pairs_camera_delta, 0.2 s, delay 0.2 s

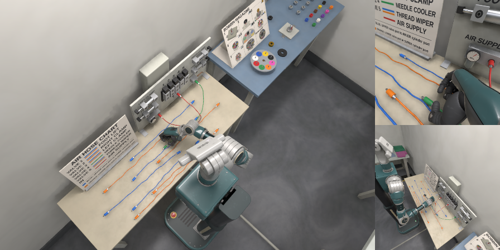R -128 110 1764, -28 72 64, -86 -48 16, 9, tips 18 30 106, 18 64 107, 6 43 74, -10 40 66, -22 39 60. Base. Camera 1702, 4 -39 -92

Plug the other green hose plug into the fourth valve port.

position x=-7 y=+22 z=+19 rotation rx=-3.8 ry=+3.7 rz=+13.9 grip=+1 thumb thumb_x=+0 thumb_y=+0 thumb_z=+0 index index_x=+0 index_y=+0 index_z=+0 middle middle_x=+0 middle_y=+0 middle_z=+0 ring ring_x=+0 ring_y=+0 ring_z=-1 little little_x=+0 little_y=+0 little_z=+0 | base forward=+0 left=+0 turn_left=+0.0
